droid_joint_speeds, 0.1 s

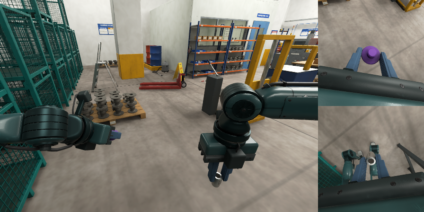R joints 116 45 -104 123 108 -85 71, 360 -152 213, 0 0 -100, 6 -100 0, 23. L joints 112 58 -105 132 -125 61 69, 481 158 251, 73 -22 -65, -29 -96 0, 42. Torso joints 388. Base. Head 0 26. Camera 121 1 527, 90 0 -44, 0 -100 0

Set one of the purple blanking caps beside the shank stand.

[0.00, 0.01, 0.00, 0.01, 0.00, 0.00, 0.00, 1.00, 0.00, -0.01, 0.00, 0.00, 0.00, 0.01, 0.01, 0.70, 0.000, 0.291, 0.008, -0.54, 0.00, 0.00]
